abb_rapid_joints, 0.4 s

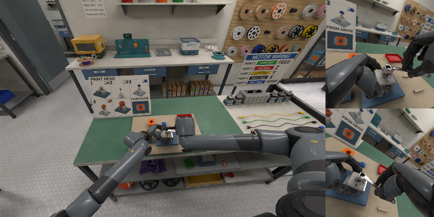R joints 41 66 -71 121 18 -75 100, 546 -201 108, 7 0 -100, 93 -36 7, 5, tips 17 35 123, 24 57 125, 6 56 125, -13 42 56. L joints 25 13 -47 85 32 -32 57, 573 -130 58, -11 -75 -65, -99 14 0, 47, tips 17 -16 124, 27 -80 125, 6 -80 124, -13 -42 57. Torso joints 757. Camera 132 -19 668, 73 -17 -66, -22 -98 0
T_ROB_R: MoveAbsJ [40.9,65.8,-70.6,121.4,17.8,-75.0,99.8], vmax, fine, tool0;
T_ROB_R: g_MoveTo 5.3;
T_ROB_R: Set_thumb [17.0,34.5,123.2];
T_ROB_R: Set_index [24.4,57.1,124.6];
T_ROB_R: Set_middle [5.6,55.5,124.7];
T_ROB_R: Set_ring [-13.5,42.2,56.4];
T_ROB_L: MoveAbsJ [24.5,13.1,-46.7,84.6,31.7,-32.2,56.7], vmax, fine, tool0;
T_ROB_L: g_MoveTo 47.5;
T_ROB_L: Set_thumb [16.7,-15.8,123.5];
T_ROB_L: Set_index [26.5,-79.7,124.6];
T_ROB_L: Set_middle [5.6,-79.8,124.4];
T_ROB_L: Set_ring [-13.5,-42.1,56.5];
Set_torso [757.2];

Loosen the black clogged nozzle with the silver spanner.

T_ROB_R: MoveAbsJ [40.9,66.5,-70.7,121.2,17.5,-72.5,98.0], vmax, fine, tool0;
T_ROB_R: g_MoveTo 0.0;
T_ROB_R: Set_thumb [18.7,51.9,117.5];
T_ROB_R: Set_index [23.4,48.2,121.4];
T_ROB_R: Set_middle [5.6,47.3,120.4];
T_ROB_R: Set_ring [-13.3,41.4,56.9];
T_ROB_L: MoveAbsJ [24.6,13.1,-46.7,84.6,31.8,-32.1,56.6], vmax, fine, tool0;
T_ROB_L: g_MoveTo 33.0;
T_ROB_L: Set_thumb [19.8,-53.7,112.4];
T_ROB_L: Set_index [24.6,-59.1,121.2];
T_ROB_L: Set_middle [5.6,-60.2,119.0];
T_ROB_L: Set_ring [-13.4,-42.2,56.4];
